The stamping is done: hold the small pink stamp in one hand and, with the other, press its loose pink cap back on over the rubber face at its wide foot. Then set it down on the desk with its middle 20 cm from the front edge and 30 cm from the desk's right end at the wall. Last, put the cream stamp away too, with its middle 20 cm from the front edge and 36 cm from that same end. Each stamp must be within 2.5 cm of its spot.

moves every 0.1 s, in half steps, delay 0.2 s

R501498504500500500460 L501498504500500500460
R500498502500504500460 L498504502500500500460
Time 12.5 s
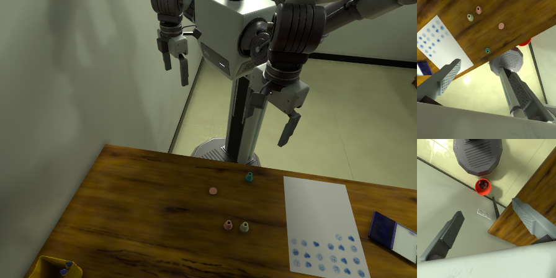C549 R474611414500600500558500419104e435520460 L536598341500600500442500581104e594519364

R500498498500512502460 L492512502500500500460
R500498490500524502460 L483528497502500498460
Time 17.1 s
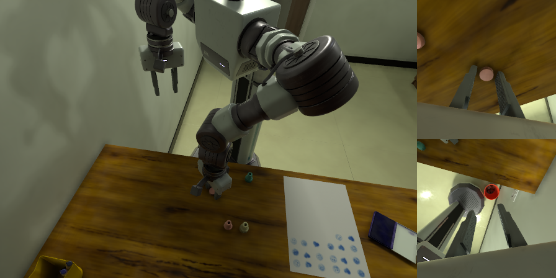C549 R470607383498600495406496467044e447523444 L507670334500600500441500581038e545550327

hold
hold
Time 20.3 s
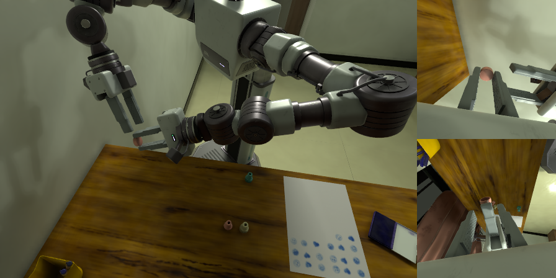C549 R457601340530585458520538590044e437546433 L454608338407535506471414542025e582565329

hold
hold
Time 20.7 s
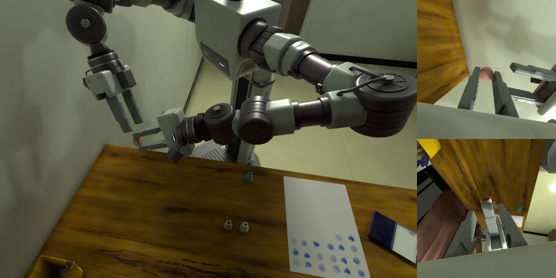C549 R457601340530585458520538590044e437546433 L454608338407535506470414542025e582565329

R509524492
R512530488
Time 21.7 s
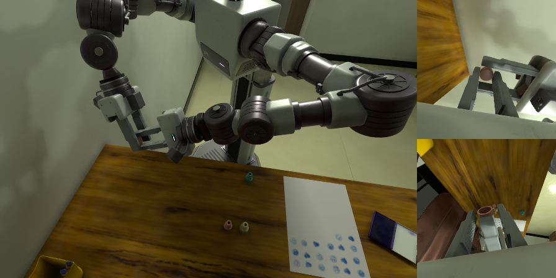C549 R461612335529586458520537591044e439553428 L454608338407535506470414542025e582565329

hold
R501498504
hold
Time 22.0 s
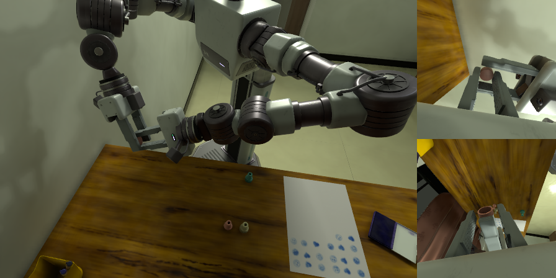C549 R461612335529586458520537591044e439553428 L454608338407535506470414542025e582565329

hold
hold
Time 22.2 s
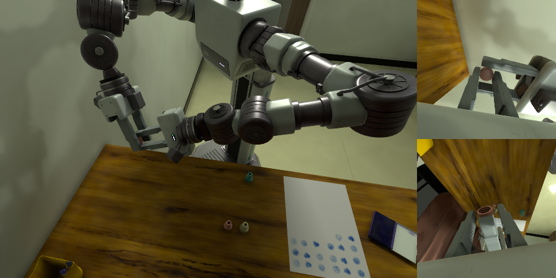C549 R461611335530586458520537591044e439553428 L454608338407535506470414542025e582565329

hold
hold
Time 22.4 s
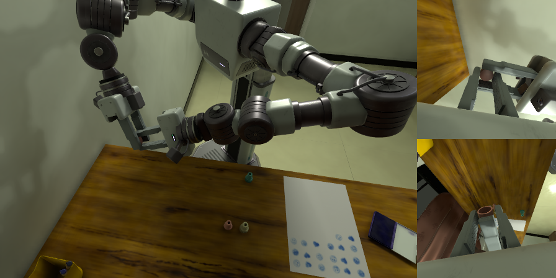C549 R461612335530586458520537591026e439553428 L454608338407535506470414542025e582565329

hold
hold
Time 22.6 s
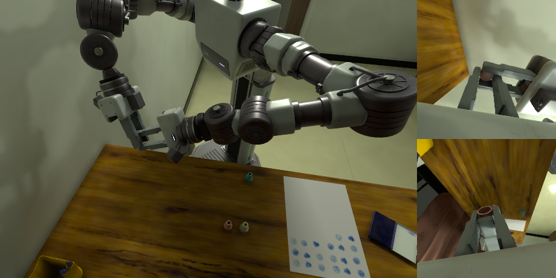C549 R461612335530586458520537591025e439553428 L454608338407535506470414542025e582565329

hold
hold
R502496508
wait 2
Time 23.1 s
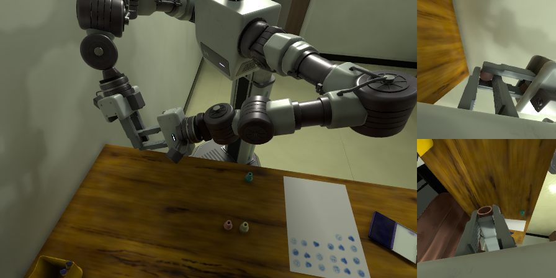C549 R461612335530586458520537591025e439553428 L454608338407535506471414542025e582565329

hold
L502500500500498500510
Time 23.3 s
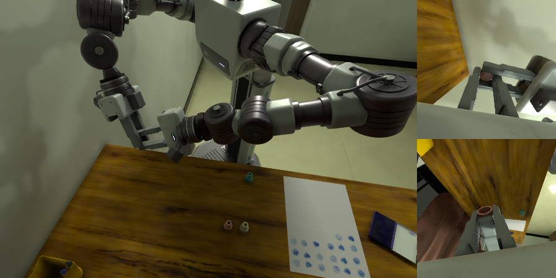C549 R461611335529586458520537591025e439553428 L454608338407535506471414542025e582565329

L502500502500498500508
hold
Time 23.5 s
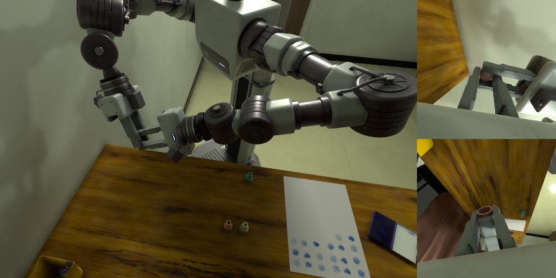C549 R461611335529586458520537591025e439553428 L454608338407535506471414542025e582565329

R501498506
hold
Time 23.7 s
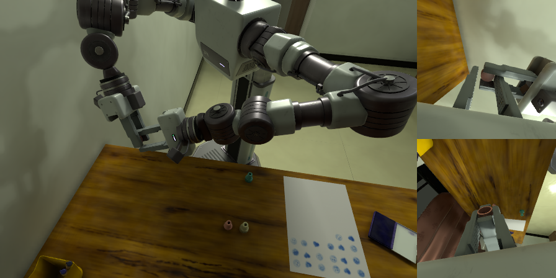C549 R461611336530586458520537591025e439553428 L454608338407535505470414542033e582566329

L509494502
L518490500
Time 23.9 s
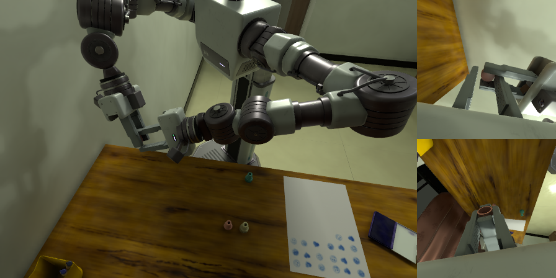C549 R461611336529586458520537591025e439553428 L454608338407535505470414542033e582566329

L531486500
L539486501500500498500
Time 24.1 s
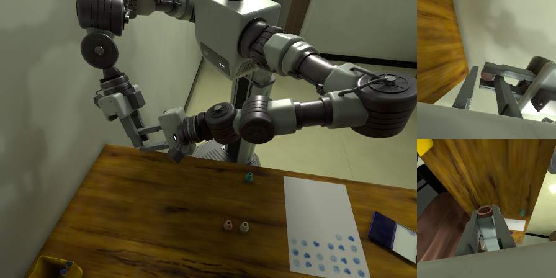C549 R461611336530586458520537591025e439553428 L455608338407535505470414542033e583566329

L546500493496500491500
L550518484490498480500
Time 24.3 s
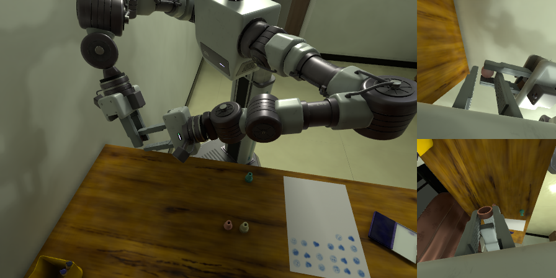C549 R461611336530586458520537591025e439553428 L459606337407535505470414542033e589571331

R501500504498496502500 L558538472486496468500
R501500506495488507500 L568552464482494461500
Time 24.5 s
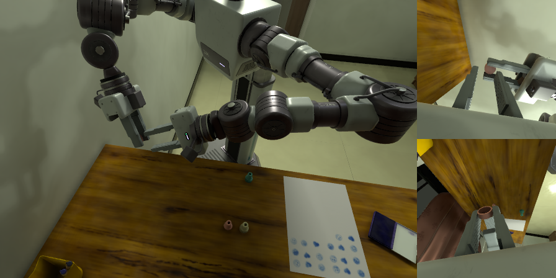C549 R461611336529586458520537591025e439553428 L465608336409541504465418544033e593575333

R505502507492474514500 L579562456479492455500
R510504508488460523500 L585568453478490451500
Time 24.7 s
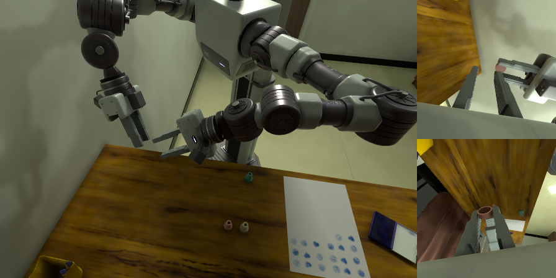C549 R461611336529586458516539591025e439553428 L471613332415553499454426548033e594578334

R514506509483446530500 L588570450478488451500
R514506511480436534500 L590570448477486454500
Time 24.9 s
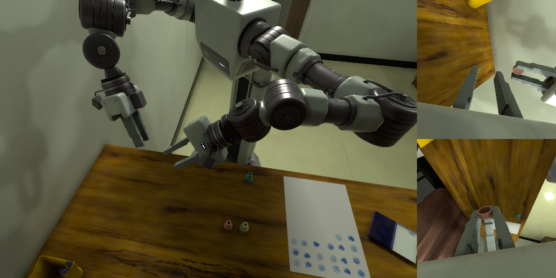C549 R462612336529587459500543590025e439552428 L480620327425566493441438552033e595578334

R514506511479430537500 L593574445477484454500
R514508511477428539500 L595576445477482454500e480464494
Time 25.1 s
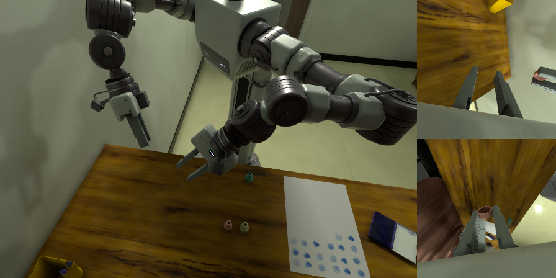C549 R463613337527587459475547584025e439550429 L489628321436576484430452553033e594576334

R514508511477426539500 L595578445477480456500e474464491
R516508511477426537500 L591578446479478457500e471466487
